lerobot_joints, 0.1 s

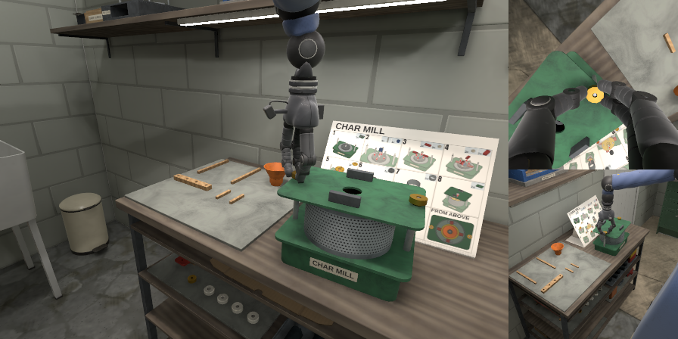R joints 110 42 -119 92 -74 14 77, 835 -352 199, 1 0 -100, 49 87 0, 18, tips 0 -21 176, 15 16 176, -15 23 178. Torso joints 740. Base. Camera 351 -758 433, 61 71 -35, 76 -65 1
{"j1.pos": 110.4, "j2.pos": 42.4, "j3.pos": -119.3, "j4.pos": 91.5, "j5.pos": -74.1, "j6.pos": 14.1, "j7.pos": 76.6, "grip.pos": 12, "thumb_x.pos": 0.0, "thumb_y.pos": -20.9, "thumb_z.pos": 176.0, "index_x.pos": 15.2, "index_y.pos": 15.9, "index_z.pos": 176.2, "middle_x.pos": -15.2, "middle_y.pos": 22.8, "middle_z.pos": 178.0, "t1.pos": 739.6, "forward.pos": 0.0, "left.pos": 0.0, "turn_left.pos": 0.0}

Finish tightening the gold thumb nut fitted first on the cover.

{"j1.pos": 109.3, "j2.pos": 42.6, "j3.pos": -117.6, "j4.pos": 90.8, "j5.pos": -75.3, "j6.pos": 13.5, "j7.pos": 87.9, "grip.pos": 1, "thumb_x.pos": 0.0, "thumb_y.pos": 6.1, "thumb_z.pos": 163.0, "index_x.pos": 15.2, "index_y.pos": 1.1, "index_z.pos": 169.5, "middle_x.pos": -15.2, "middle_y.pos": -2.7, "middle_z.pos": 168.1, "t1.pos": 739.6, "forward.pos": 0.1, "left.pos": 0.0, "turn_left.pos": 0.0}
